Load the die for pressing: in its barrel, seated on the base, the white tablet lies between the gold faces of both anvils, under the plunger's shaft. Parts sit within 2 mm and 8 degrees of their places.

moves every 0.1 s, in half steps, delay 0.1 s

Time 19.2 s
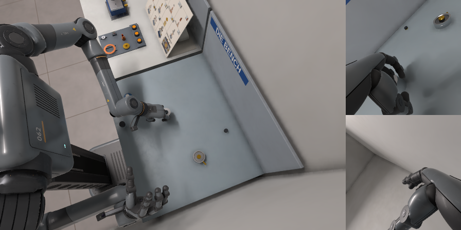C571 R473634252508439579564442449096t517487622i529606623m506607625r482607621e370669213 L473734327500600500402500480017t517477608i526430609m506456575r487460567e404659396

R495422504516496469500e552532501 L420500569502470501500e426482535
R495424504514496471500 L420502569502470501500e427478530
R495436504511496476500 L420504569500472500500e429472527
R496454502508498484500 L420508569500474500500e430468525
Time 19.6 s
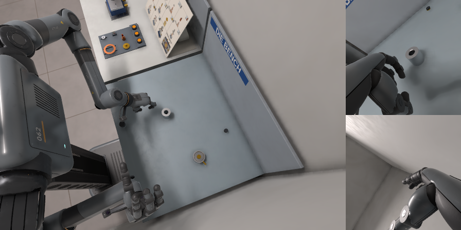C571 R472617252490431572551434444096t517487622i529606623m506607625r482607621e381676213 L456734343500600500409500459017t517477608i526430609m506456575r487460567e388655403

R497474501504500493500 L421512568502474501500e435466522
R498488499 L420514569502474501500e438462517
R498498499 L425516565502478501500e444460516
L433516557500482500500e455464511
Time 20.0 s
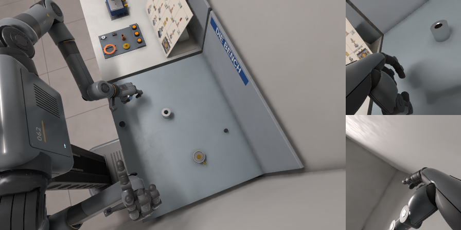C571 R471612253486430570548433443096t517487622i529606623m506607625r482607621e386679215 L439736358500600500418500442017t517477608i526430609m506456575r487460567e373647408

L448514545500486500500
L467508531500490500500
L482504517
L491502506
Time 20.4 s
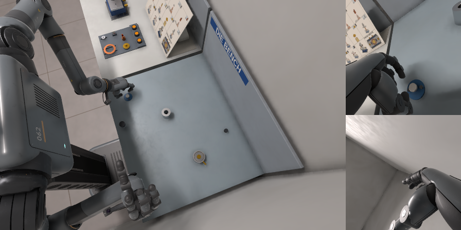C571 R471612253487430570548434443096t517487622i529606623m506607625r482607621e385679215 L429739366501600500424500435017t517477608i526430609m506456575r487460567e365640410

L496502502
hold
hold
L503502499
L509508497
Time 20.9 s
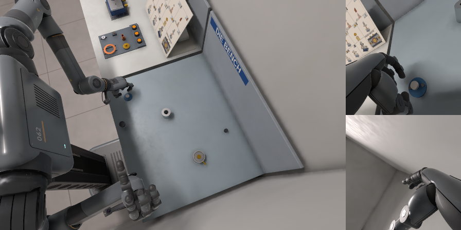C571 R471612253487430570548434443096t517487622i529606623m506607625r482607621e385679215 L428739367501600500424500435017t517477608i526430609m506456575r487460567e365640410

L514514493
L514520493
L513522494
L507520497
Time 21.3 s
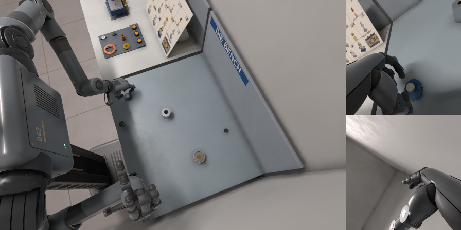C571 R471612253487430570548434443096t517487622i529606623m506607625r482607621e385679215 L431742366500600500424500435017t517477608i526430609m506456575r487460567e366643409

L503514499
L500508500
hold
hold
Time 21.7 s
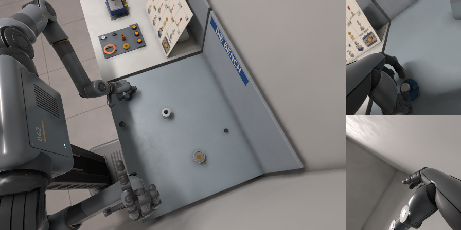C571 R471612253487430570548434443096t517487622i529606623m506607625r482607621e385679215 L432745365501600500424500435017t517477608i526430609m506456575r487460567e367646408

Lt500497500i500503500
Lt500495500i499505500
Li499505500
Li499505500
Li499505500
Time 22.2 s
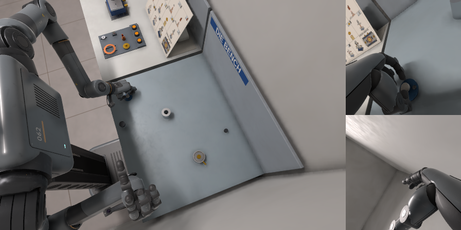C571 R471612253487430570548434443096t517487622i529606623m506607625r482607621e385679215 L432745365501600500424500435010t517472608i526435609m506456575r487460567e367646408

Lt500499500i500505500
Lt500498500i500505500
Lt500497500i500505500
Lt500501500i500501500
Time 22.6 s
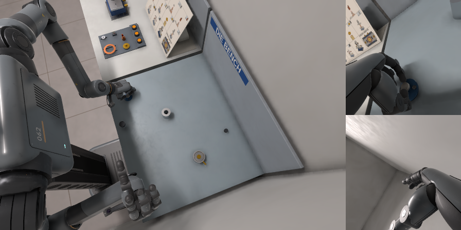C571 R471612253487430570548434443096t517487622i529606623m506607625r482607621e385679215 L432745365501600500424500435006t517471608i525441609m506456575r487460567e367646408

Lt500499499i500502498m500500498r500500499
Lm500500497r500500497
Lt501497499i500503499m500500497
Lm500500497r500500497
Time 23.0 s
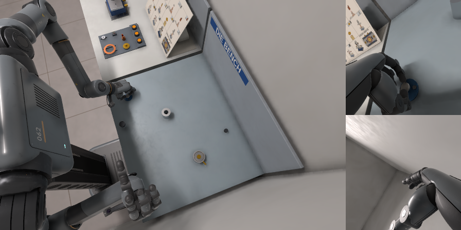C571 R471612253487430570548434443096t517487622i529606623m506607625r482607621e385679215 L432745365501600500424500435006t517471608i525441609m506456573r487459565e367646408

Lm500500497r500500497
hold
L500498500
L505480496
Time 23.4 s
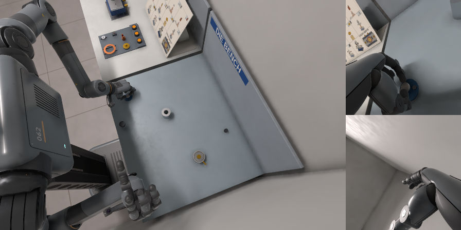C571 R471612253487430570548434443096t517487622i529606623m506607625r482607621e385679215 L432745365501600500424500435006t517471608i525442609m506456570r487459562e367646408

L513458487
L534442470502504501500e523494506
L553434453502506501500e539506502
L565432442499508502500
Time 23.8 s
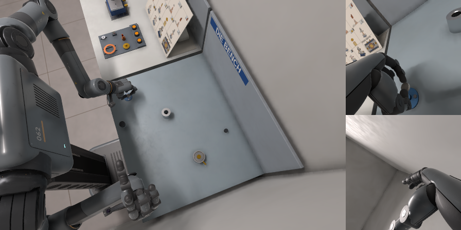C571 R471612253487430570548434443096t517487622i529606623m506607625r482607621e385679215 L437735361500600500423501436006t518471608i525442610m506456570r487459562e369644409

L570434438499508502500
L571438437500510500500
L571440437500510500500e570530482
L573440438500510500500e577526479
